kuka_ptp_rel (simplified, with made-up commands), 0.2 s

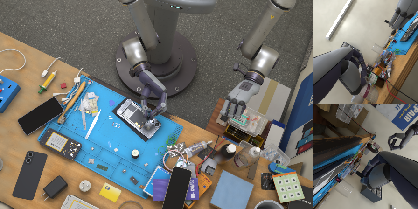R joints -27 67 100 -10 -58 -106, 674 112 89, 100 4 -7, -5 99 -10, 5, tips 16 40 137, 23 62 138, 5 61 137, -12 59 134. L joints 25 35 120 -43 -55 -26, 620 385 113, 71 6 -70, -63 49 -60, 0, tips 16 -44 111, 23 -54 112, 6 -32 81, -11 -29 72. Camera 1059 178 1154, -37 -4 -93, -28 96 7

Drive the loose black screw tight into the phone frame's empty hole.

R: PTP_REL {A1 -0.43, A2 0.45, A3 -0.39, A4 1.42, A5 -0.25, A6 -0.52}
R: GRIP(0.0)
L: GRIP(0.6)
L: SET_thumb({thumb_x -0.6, thumb_y 1.9, thumb_z 1.1})
L: SET_index({index_x 0.0, index_y -1.9, index_z 1.0})
L: SET_middle({middle_x 0.0, middle_y -0.6, middle_z 1.7})
L: SET_ring({ring_x -0.1, ring_y 0.2, ring_z 1.4})
